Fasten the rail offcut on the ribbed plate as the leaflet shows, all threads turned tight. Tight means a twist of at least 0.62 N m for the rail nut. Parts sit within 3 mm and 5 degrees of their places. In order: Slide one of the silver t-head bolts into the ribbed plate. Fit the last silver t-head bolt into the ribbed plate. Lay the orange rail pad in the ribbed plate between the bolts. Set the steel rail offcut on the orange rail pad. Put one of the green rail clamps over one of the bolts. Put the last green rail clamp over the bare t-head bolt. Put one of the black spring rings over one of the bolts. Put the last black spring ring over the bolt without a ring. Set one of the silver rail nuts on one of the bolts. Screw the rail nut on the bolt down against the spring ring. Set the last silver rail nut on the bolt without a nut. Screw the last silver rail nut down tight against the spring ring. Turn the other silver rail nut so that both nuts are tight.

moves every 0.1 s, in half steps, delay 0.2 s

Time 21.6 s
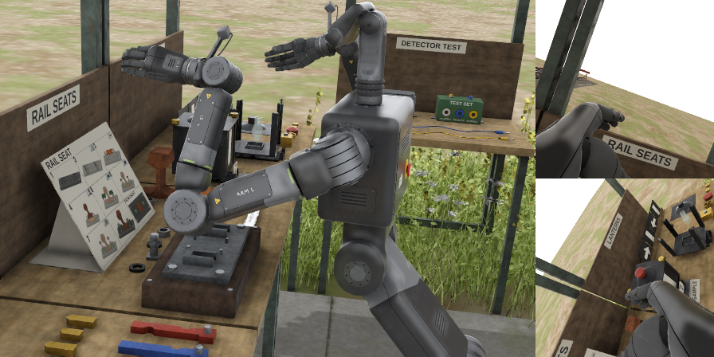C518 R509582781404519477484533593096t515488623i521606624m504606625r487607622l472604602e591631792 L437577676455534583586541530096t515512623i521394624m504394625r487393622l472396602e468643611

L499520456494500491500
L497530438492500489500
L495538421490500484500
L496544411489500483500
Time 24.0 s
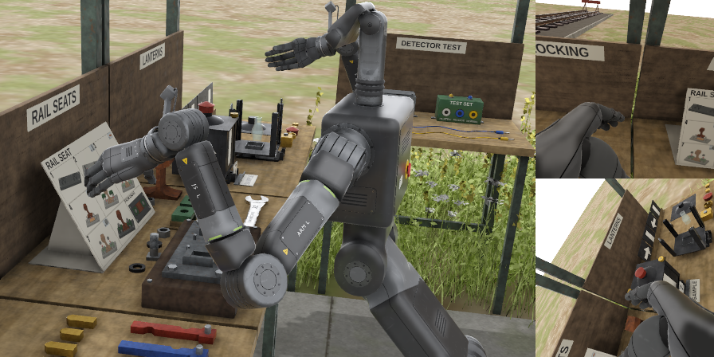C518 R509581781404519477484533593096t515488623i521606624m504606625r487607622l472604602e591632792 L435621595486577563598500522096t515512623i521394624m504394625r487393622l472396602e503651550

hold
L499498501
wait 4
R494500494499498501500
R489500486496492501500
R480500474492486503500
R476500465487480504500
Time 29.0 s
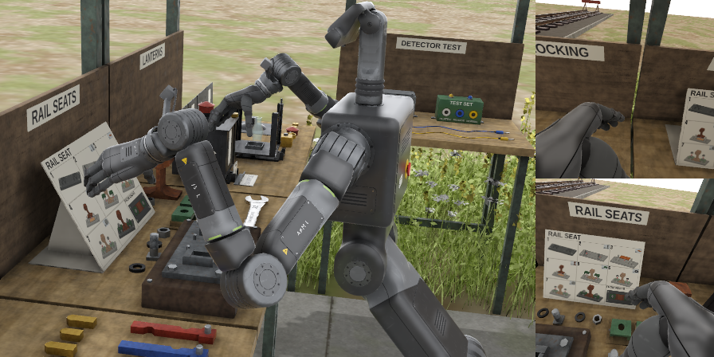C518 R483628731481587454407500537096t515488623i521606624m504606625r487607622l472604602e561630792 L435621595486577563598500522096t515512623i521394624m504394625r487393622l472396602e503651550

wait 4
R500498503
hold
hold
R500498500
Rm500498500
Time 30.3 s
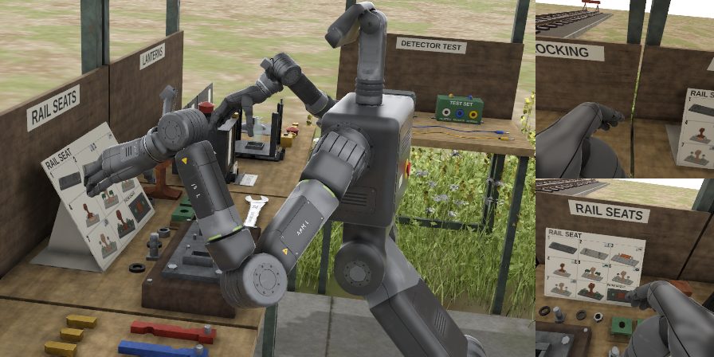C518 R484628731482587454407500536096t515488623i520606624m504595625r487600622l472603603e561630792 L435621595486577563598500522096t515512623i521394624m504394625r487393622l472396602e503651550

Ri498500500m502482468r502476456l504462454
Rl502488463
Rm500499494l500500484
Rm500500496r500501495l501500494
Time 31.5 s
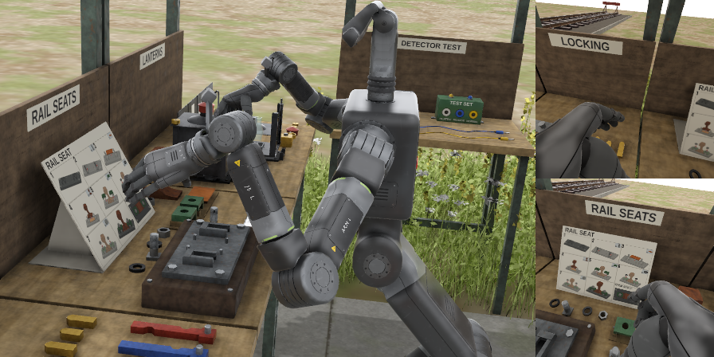C518 R484628732489587451402500521072t515488623i516606624m506544574r490540567l479539560e553630803 L458621591477577560593500537096t515512623i521394624m504394625r487393622l472396602e527650555

B485452564
B487458556
B490468543
B493478529
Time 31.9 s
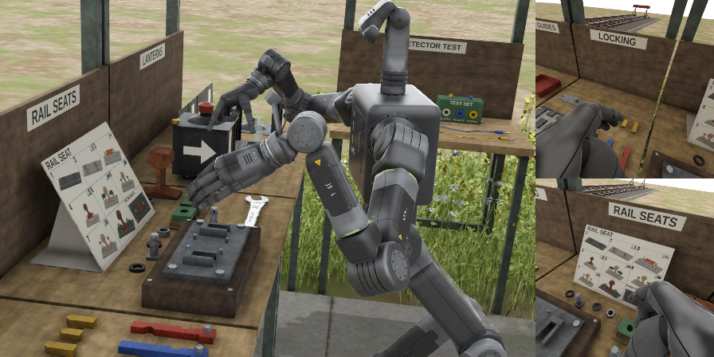C518 R484628734499587450400500501072t515488623i516606624m506544574r490540567l479539560e535630817 L487621590465577554584500555096t515512623i521394624m504394625r487393622l472396602e563651570

B497490513
hold
hold
hold
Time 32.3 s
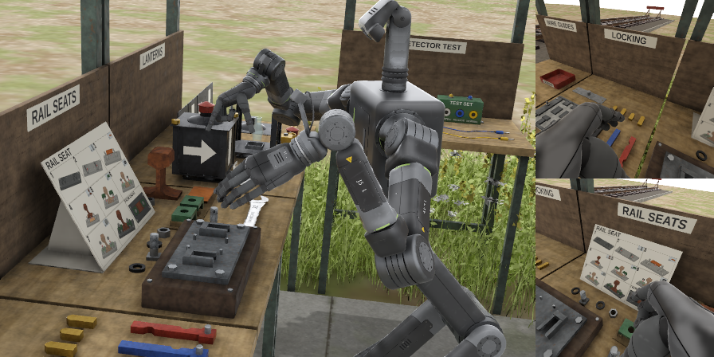C518 R483628735503587450400500494072t515488623i516606624m506544574r490540567l479539560e526630822 L496621592461577551579500561096t515512623i521394624m504394625r487393622l472396602e577651579

hold
hold
hold
hold
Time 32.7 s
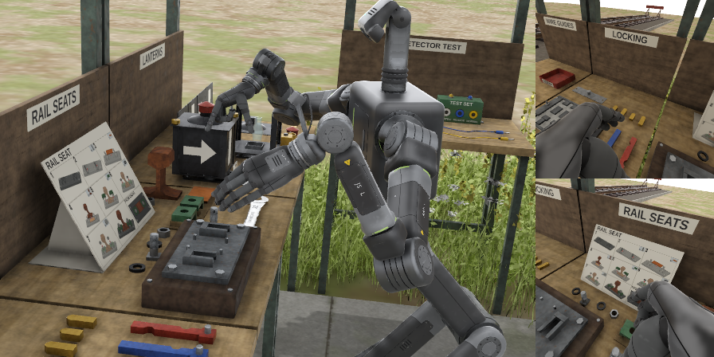C518 R483628734503587451400500494072t515488623i516606624m506544574r490540567l479539560e527630822 L496621591461577551580500561096t515512623i521394624m504394625r487393622l472396602e577651578

hold
R500510500t500502501i500498501
R500526500t500507501i500493501
R500546500t500512501i500489501
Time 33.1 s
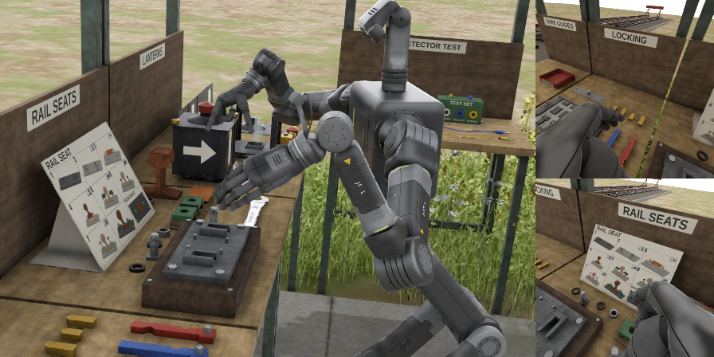C518 R483628734503587450400500494072t515488623i516605624m506544574r490540567l479539560e527631823 L496621591461577551580500561096t515512623i521394624m504394625r487393622l472396602e577651578

R500564500t500514501i500488501
R500582500i500487500
R499596499i500487500
R499602499t500503498i500488500
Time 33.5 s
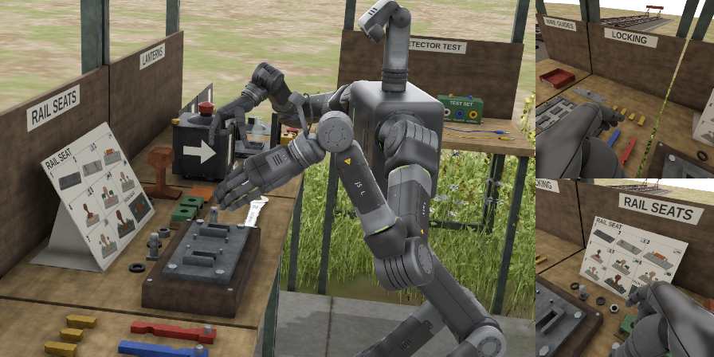C518 R483639734503587450400500494052t515501627i516593625m506544574r490540567l479539560e532634824 L496621591461577551580500561096t515512623i521394624m504394625r487393622l472396602e577651578

R500604500t500508499i500489500
R500590500t500511500i500495500
R499576499500500500500t500511500i500495500
R499554499t500504500i500495499r500500499l500500499
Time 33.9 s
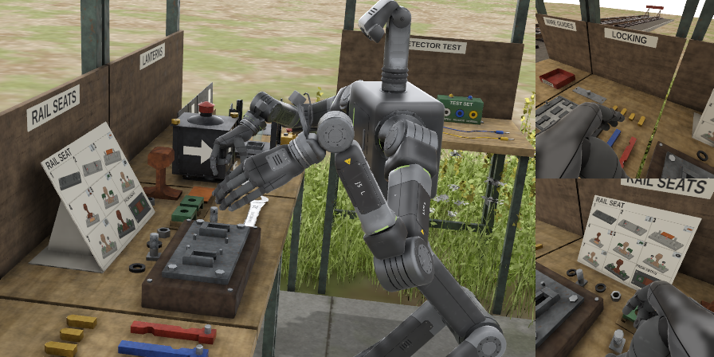C518 R483661734503587450400500493037t515509624i516577625m506544574r490540567l479539560e540640827 L496621591461577551580500561096t515512623i521394624m504394625r487393622l472396602e577651578

R500534500t501518497i502479495m500500498r500500497l500500498
R500516500t500501500i499500500m501500500r500500499l500501500
R500504500500500500500t500507499i500496500
Rt499495501i498511502m500500501r500500501l500500501
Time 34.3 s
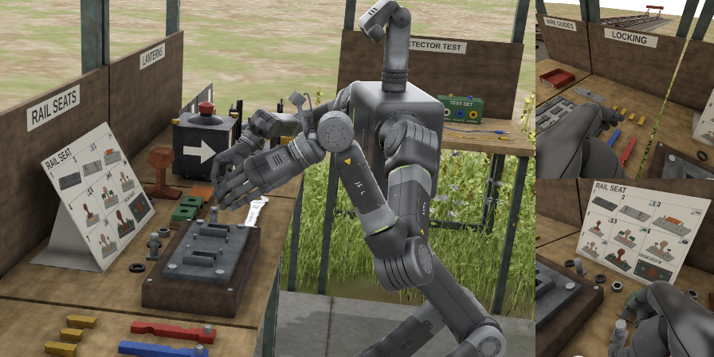C518 R482671733503587450400500493014t516524623i517564623m506544573r490540565l479539559e545644827 L496621591461577551579500561096t515512623i521394624m504394625r487393622l472396602e577651578

hold
R497500503
R493510504500502500500
R486522506
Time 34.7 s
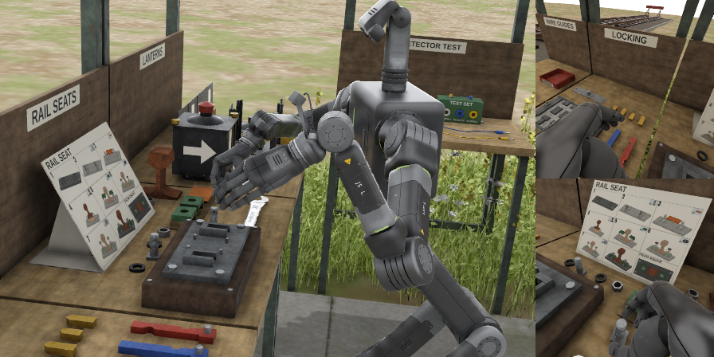C518 R482671733503587450400500493023t515520624i515573625m506543574r490540566l479539560e545644827 L496621591461577551579500561096t515512623i521394624m504394625r487393622l472396602e577651578

R476536510500506500500
R467550513500508500500
R470556504500506500500
R477554497500506500500
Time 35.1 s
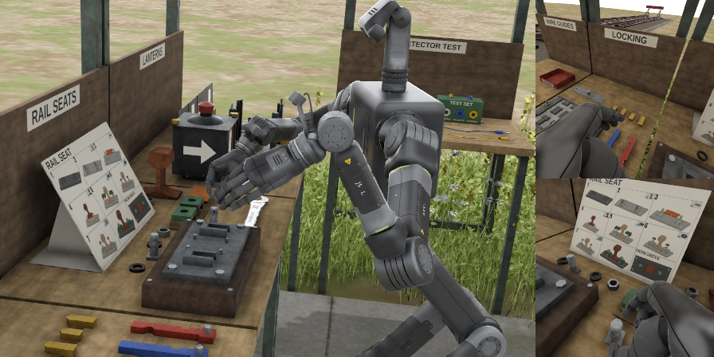C518 R478679735502587450400500497025t515519624i515574625m506543574r490540566l478539560e545648825 L496621591461577551579500561096t515512623i521394624m504394625r487393622l472396602e577651578

R489544489
R496536484t500504500i500498500
R499526484t500506500i500496500
R500516492
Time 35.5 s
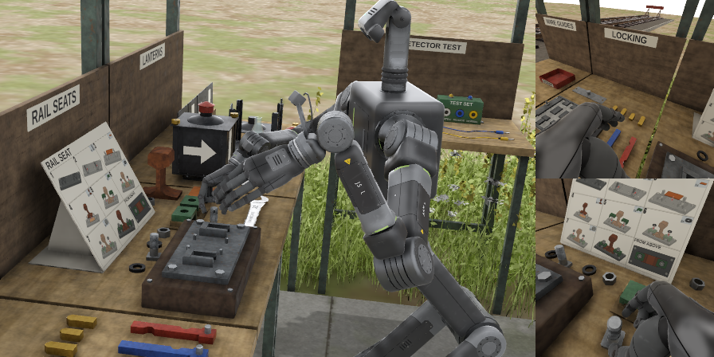C518 R474689733500587450400500499024t515520624i515574625m506543574r490540566l478539560e546654821 L496621591461577551579500561096t515512623i521394624m504394625r487393622l472396602e577651578

Rt500504500i500496500
R500500500t500504500i500496500
Ri500496500
Rt500504500i500496500
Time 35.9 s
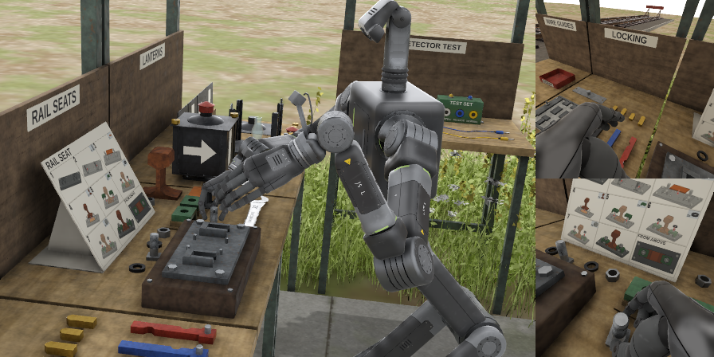C518 R475691731500587450400500500016t515526624i515570625m506543574r490540566l478539560e546656820 L496621591461577551579500561096t515512623i521394624m504394625r487393622l472396602e577651578

Rt500504500i500496500
Rt500504500i500496500
Rt500499500i500496500
Ri500496500
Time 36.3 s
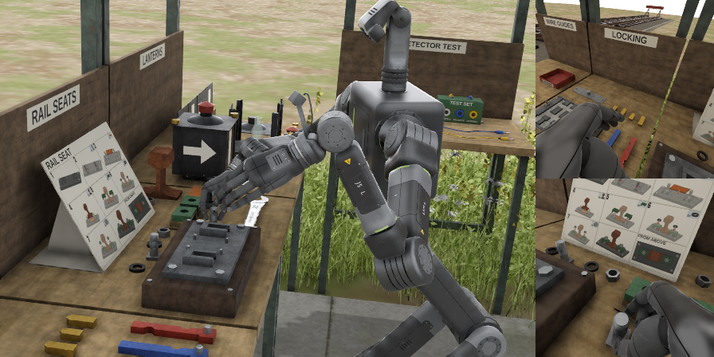C518 R475691731500587450400500500010t515529624i515566625m506543574r490540566l478539560e546656820 L496621591461577551579500561096t515512623i521394624m504394625r487393622l472396602e577651578

R499498501t501507498i501494498
R499496501t502519494i503484494m500500498r500500498l500500498
R500494500t503530489i505475489m500500497r500500497l501500497
R500486500t503530488i505473488m500500497
R501476499m500500497r500500497l501501497
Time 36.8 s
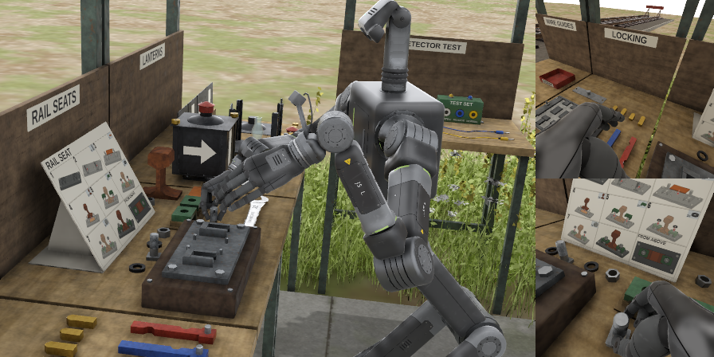C518 R474691731500587450400500500007t515531624i516562625m506544573r490540565l478539559e546656820 L496621591461577551579500561096t515512623i521394624m504394625r487393622l472396602e577651578

R504466493i505473488m500500497r500500497
R507458482m500500497l501501498
R513452462500502500500m500500497r500500497l500500498e472508480
R520450446500504500500e463520463
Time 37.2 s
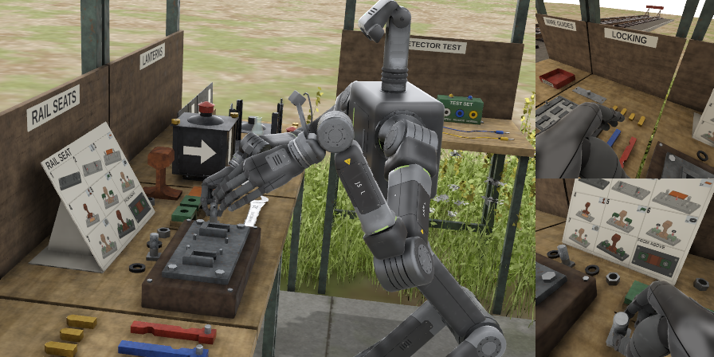C518 R475686730500587450400500500006t515532624i516562625m506544569r490540561l479540555e543655819 L496621591461577551580500561096t515512623i521394624m504394625r487393622l472396602e577651578

R527446431500506500500t505528488m500500497r500501497l500500498e455532443
R530446419500506500500e445538425
R531448412500506500500m500500497r500501498l500501498e438536409
R534454412500506500500e438530401
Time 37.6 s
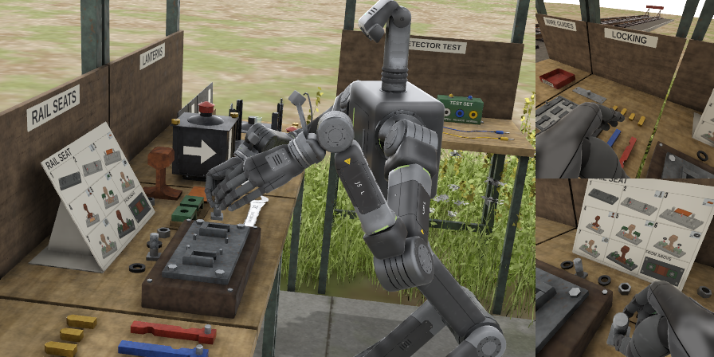C518 R479677720499587450400500502006t513533624i517562625m506544566r490540559l479540553e537659812 L496621591461577551579500561096t515512623i521394624m504394625r487393622l472396602e577651578

R536456408499506499500e441526390
R534464410500506500500t506528488m500501499r500501499l500501499e448520385
R534482410500506500500e462516388
R531500418500506500500e481514404
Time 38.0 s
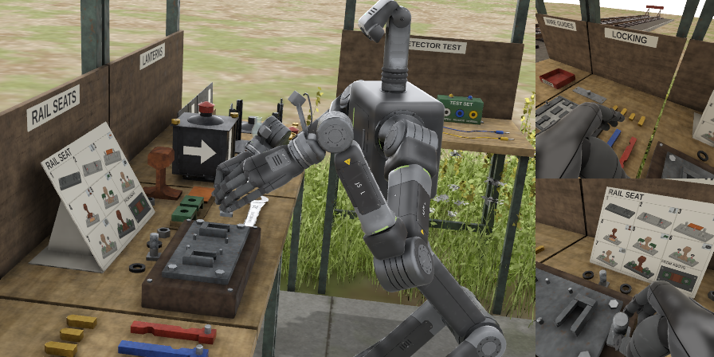C518 R487666698496587450400500508006t514533624i517562625m506544564r490541557l478541552e522667784 L496621591461577551579500561096t515512623i521394624m504394625r487393622l472396602e577651578

R529514429t506528488r499501499e495516424
R521522448500504500500e504516448
R516524468e509514469
R509520483e509510486
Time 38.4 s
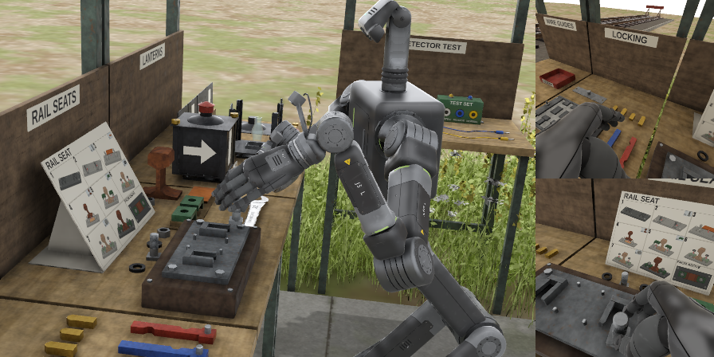C518 R493667681494587451401500511006t515533624i517562625m506545563r490542556l478542551e520670768 L496622591461577551579500561096t515512623i521394624m504394625r487393622l472396602e577651578

R503512494e506506497
Re501502499
hold
hold
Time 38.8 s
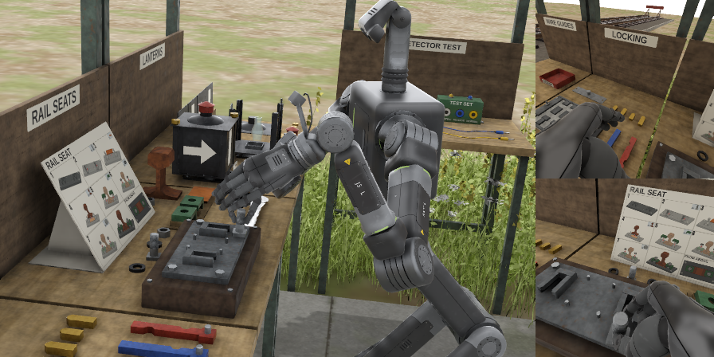C518 R495671678494587451401500512006t515532624i517562625m506545563r490543556l478542551e521671766 L496621591461577551580500561096t515512623i521394624m504394625r487393622l472396602e577650578

R499500504499504499500
R497502506499506499500
R494506506500506497500
R489508506500506494500
R480504506t507529488
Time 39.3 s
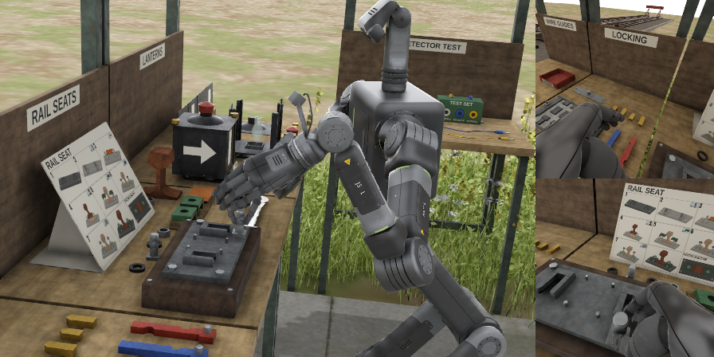C518 R494671678493587450401501515006t515533624i517562625m506545563r490543556l478542551e522672766 L496621591461577551579500561096t515512623i521394624m504394625r487393622l472396602e577651578

R473500507
R473500507
R482502504
R490502504500502500500t502529487
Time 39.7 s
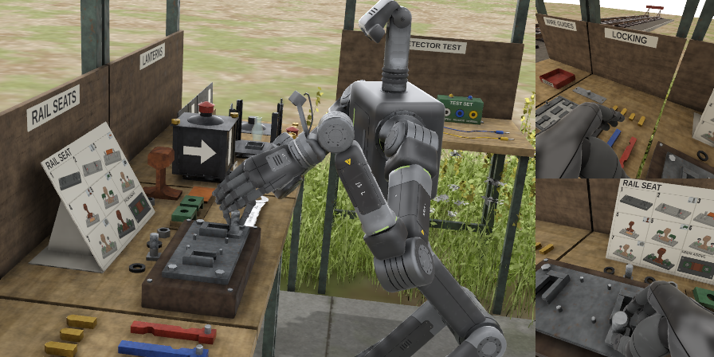C518 R490672679494587451402503517006t518532624i517562625m506545563r490543556l478542551e521671766 L496621591461577551579500561096t515512623i521394624m504394625r487393622l472396602e577651578

hold
hold
hold
R489502503t500523492i502480492
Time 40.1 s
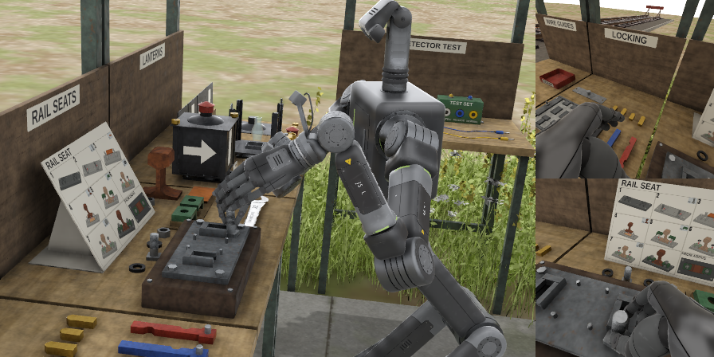C518 R489672679494587451402503518006t519532624i517562625m506545563r490543556l478542551e521671766 L496621591461577551579500561096t515512623i521394624m504394625r487393622l472396602e577651578

R482502504501500501500t500508498i500493498
R470502507501500504500t501500500i500501500e490490510
R459504510501502504500t501501499i501503500e487488513
R452506511503502503500t501504499i501506501
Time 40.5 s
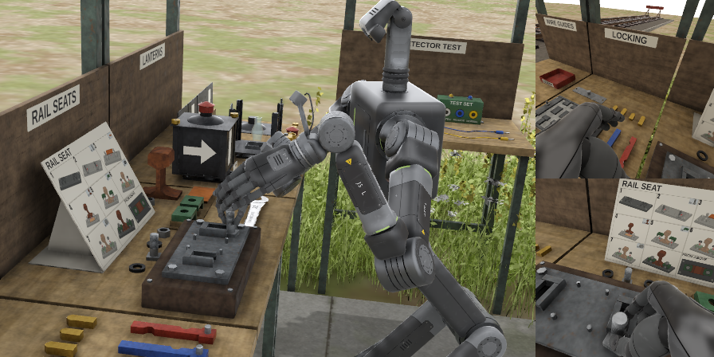C518 R487672679493587451401502517012t519525625i516559624m506545563r490543556l478542551e520670767 L497621591461577551579500561096t515512623i521394624m504394625r487393622l472396602e577651578

R453506510504502504500t500510498i500505501
R458506508t500513498i500507501m500500502r500499502l500499501
R463506508501504504500t498521498i499506501m500499506r501497503
Rt497530498r500498506l501498505
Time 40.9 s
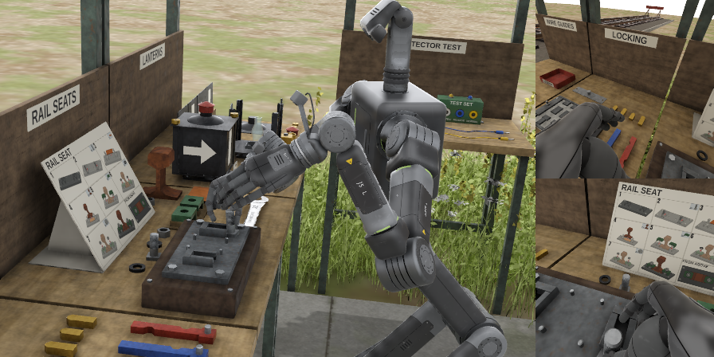C518 R481672680493587452401500516037t519503625i517565625m506545563r490543556l478542551e518669769 L497621591461577551579500561096t515512623i521394624m504394625r487393622l472396602e577651578

R477506508t497537497i499502500m500500506r500499504l501499503
Rt496542496i499501500m500500506r500500503l501499506
Rt497546494i499501500r500501504
Rt497550492m500500502r500500504l500499504
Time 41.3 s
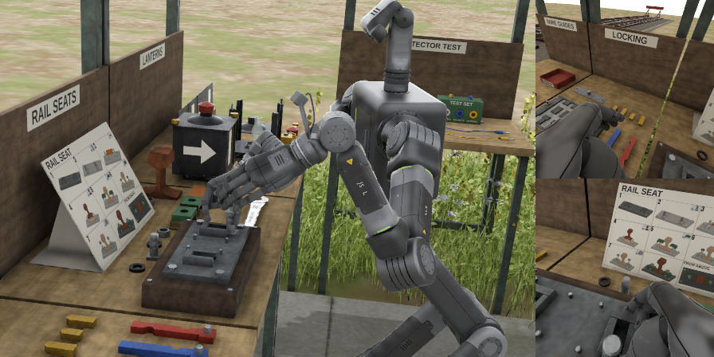C518 R480672680493587451401500515044t517498624i516570625m506544570r490540561l478540555e518668769 L497621591461577551579500561096t515512623i521394624m504394625r487393622l472396602e577651578

Rt498553490m500500501l500500502
Rt498554490r500500502
hold
Rt498552489
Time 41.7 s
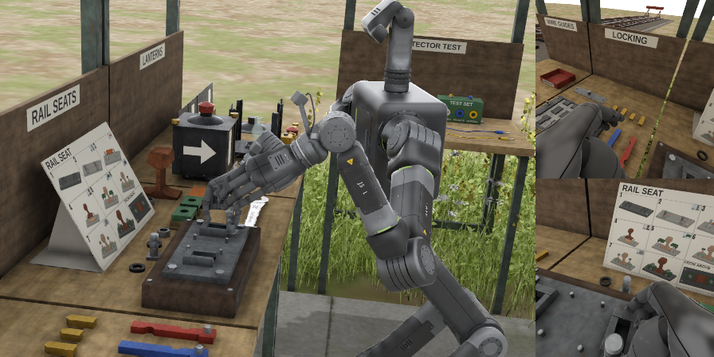C518 R480672679493587451401501515041t515501624i515571626m507544573r490540565l478539559e518668769 L497621591461577551579500561096t515512623i521394624m504394625r487393622l472396602e577650578

Rt498552489
Rt497552489
Rt497552488
hold
Rt497552488
Rt497552488
hold
Rt497552488
Rt496552488
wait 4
Rt496552487
hold
hold
Rt496552487
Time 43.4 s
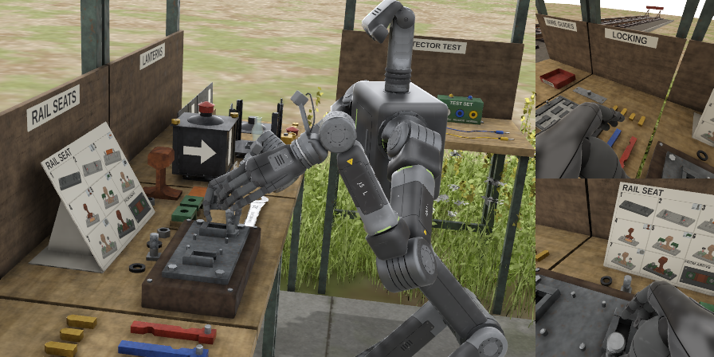C518 R481672679493587451401501516039t513503624i515571626m507544574r490540566l478539559e518668768 L497621591461577551579500561096t515512623i521394624m504394625r487393622l472396602e577650578

hold
Rt495552487
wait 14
Rt495552487
hold
hold
hold
hold
hold
hold
hold
Rt496552487
hold
hold
hold
hold
hold
hold
Rt497552487
hold
hold
hold
hold
hold
Rt497551487
hold
R472510517t499524498i500495499
R477510517t503524498i502485496m500500498r500500498l501500498
R489508514t503533496i503475492m500500497r500500497l501500497
R506506506t502542494i504475490m500500497r500500497
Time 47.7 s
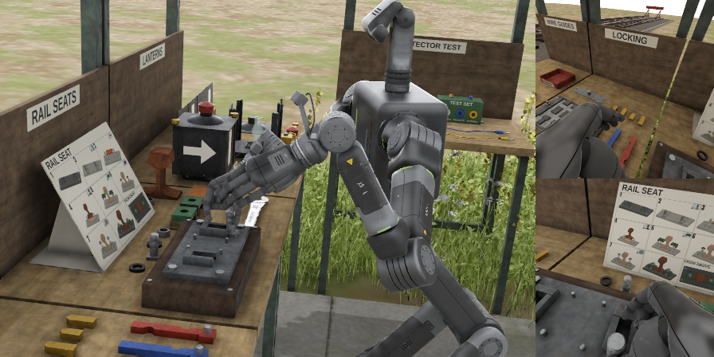C518 R481672679493587451401501516039t514502624i515569625m507544574r490540566l478539559e518668768 L497621591461577551579500561096t515512623i521394624m504394625r487393622l472396602e577650578

R520504500i503484493m500500497r500500497l501500497
R524504499501506504500t500536494i501495498m500500497r500500497
R523504497500512503500t497510500i495531509m500500504r500500502l500500502
R524502496499518501500t499505500i496532507r500500505l500499503e507508470
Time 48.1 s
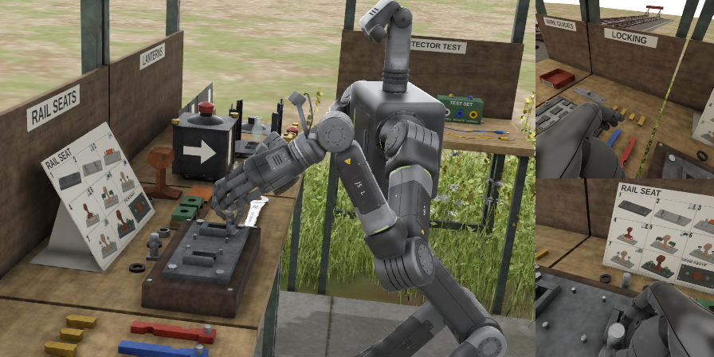C518 R484672680491587452402500518015t517515624i519546618m507544570r490540562l479539556e519670768 L496621591461577551580500561096t515512623i521394624m504394625r487393622l472396602e577650578

R523500497497524500500i496530504r500501504e507508467
R517498497497522500500t500498500i499508500r500500502l500500502
R511498497499514499500t500498500i500495499
Ri501491499
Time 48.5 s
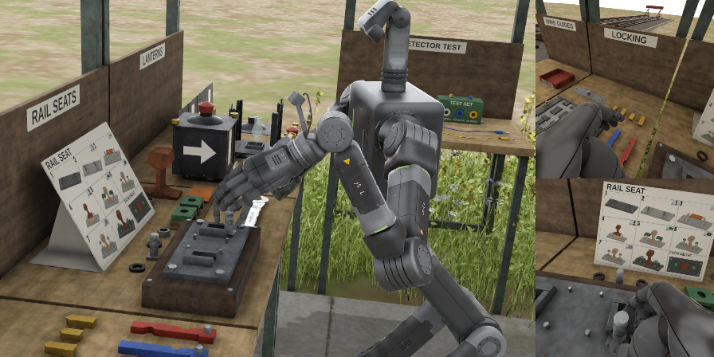C518 R488673679484586452405499532024t515523624i514581626m507544574r490540566l479538558e521672763 L496621591461577551580500561096t515512623i521394624m504394625r487393622l472396602e577651578

R501500501500502500500i501494500
R500500503
hold
R500498503500498500500t500499500
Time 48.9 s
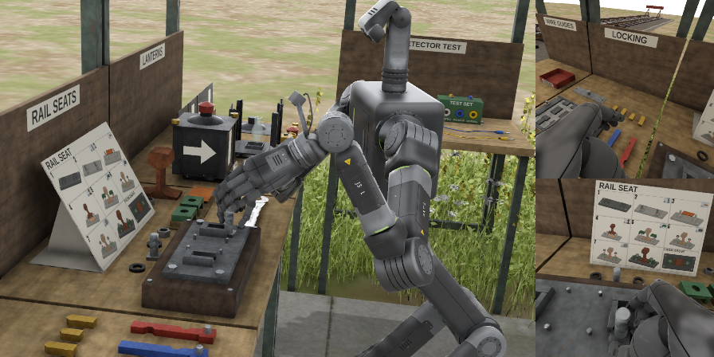C518 R489673678482586453407500536022t515522624i515573625m507544574r490540566l479539559e522673760 L496621591461577551579500561096t515512623i521394624m504394625r487393622l472396602e577651578

R496498504500492500500t501508499i501492499m500500499r500500499l500500499
R490500504500486500500t500502500i500497500m499500500r499500500l500500501
R489500506501484499500t500503500i500496500l500500501
R491498506501486499500t499502501i499502500m500500501l500500501
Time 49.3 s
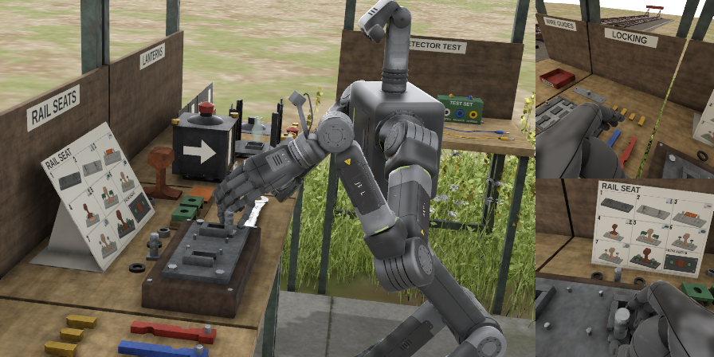C518 R489673678483586453405500532017t515525624i516569625m507544574r490540566l479539559e522672761 L496621591461577551580500561096t515512623i521394624m504394625r487393622l472396602e577651578

R496498504499492499500
Rt500503500r501500500
Rt500505500
R500498503500498500500t500505500i500501500
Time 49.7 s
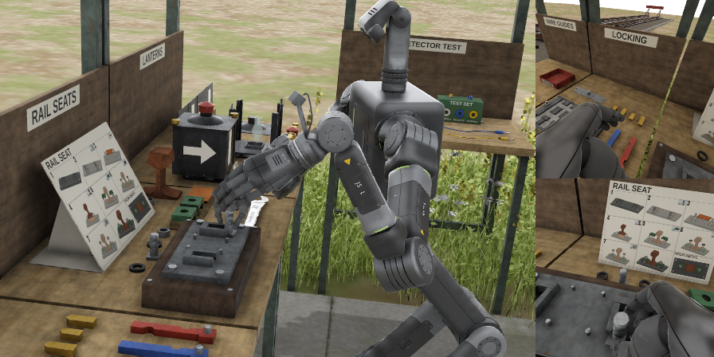C518 R487673679488587451403501525015t515527624i515570625m506544574r490540566l478539560e521672765 L496621591461577551580500561096t515512623i521394624m504394625r487393622l472396602e577651578

R500500503500494500500t500504500
R497500503501488501500t501505498i501494499m500500499r500500499l501500499
R494500503500484500500t501515495i502483496m500500497r500500497l501500497
R490498504500484500500t503525490i504473491
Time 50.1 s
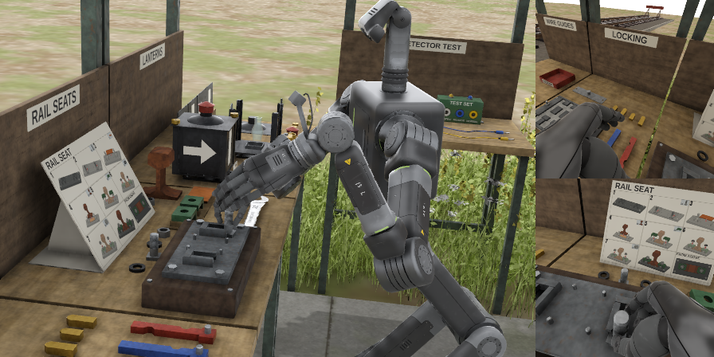C518 R488673679490587451402500521011t515531625i515571625m506544574r490540566l478539560e521671765 L496621591461577551579500561096t515512623i521394624m504394625r487393622l472396602e577651578

R486498506t502522491i503479492m500500497r500500497l501500497
R482496504t503523491i503479493m500500497r500500497l501500497
R482496504499500501500t503524490i503478492m500500497
R487498504m500500497r500500497l500500498
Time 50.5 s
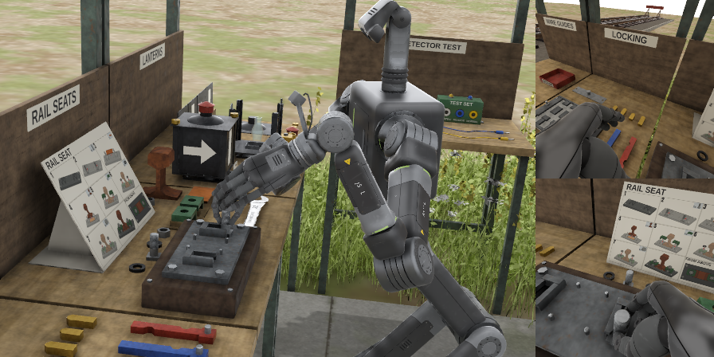C518 R485673679494587451401500513005t515534623i516565624m507544570r491540562l480539556e520670769 L496621591461577551580500561096t515512623i521394624m504394625r487393622l472396602e577651578

Rt503524490i503476491m500500497r500500497l500500498
Rt503525490m500500497l500500498
Rt504525489i504475490m500500497r499501498l500501498
Rt504526489m500500497r499501498
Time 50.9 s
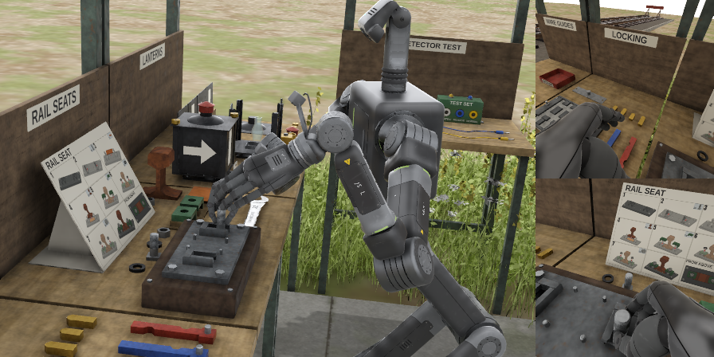C518 R483673680493587450401500513005t515534623i515565624m507544567r491540559l479539553e520670770 L496621591461577551579500561096t515512623i521394624m504394625r487393622l472396602e577651578

Rl500501499
Rm500501498r500501499l500501499
hold
R503496503
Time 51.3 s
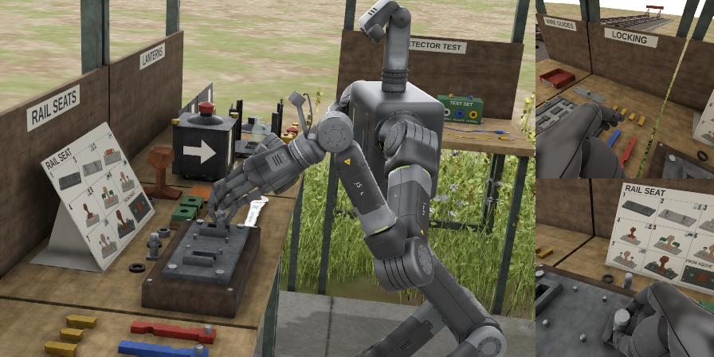C518 R483673680493587451401500513005t515535623i517565625m507544563r490541557l478541552e520670770 L496621591461577551580500561096t515512623i521394624m504394625r487393622l472396602e577651578

Ri503474489r500501499l500501499
hold
hold
R496498504t503524490i504477491r500501500e493492504
R490498504t502511496i502489497
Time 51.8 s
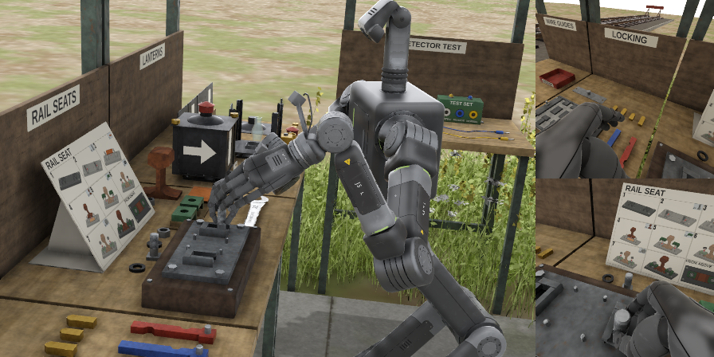C518 R483673680493587451401500513005t515535623i515565624m507545563r490542556l478542551e520670770 L496621591461577551579500561096t515512623i521394624m504394625r487393622l472396602e577651578

R484498504t500499500i500501500r500499500
R480498506r500499500
R477498506t500499500i500502500
R479498504t500499500i500502500
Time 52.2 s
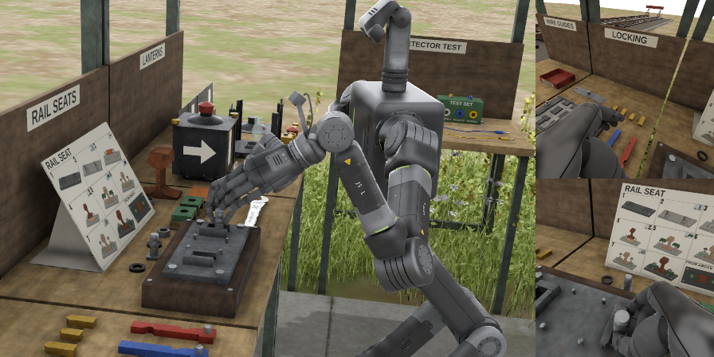C518 R481673680493587450401500513009t515532624i515566625m507545563r490541556l478542551e519668771 L496621591461577551579500561096t515512623i521394624m504394625r487393622l472396602e577651578

R484498504t500497500i500504500
R490498504500500500500t501492500i500505501m500499505r500499502l501498503
R493500504t501493500m500498507r500499506l501498505
Rt501494500i500501501m500498508r500499505l500499504
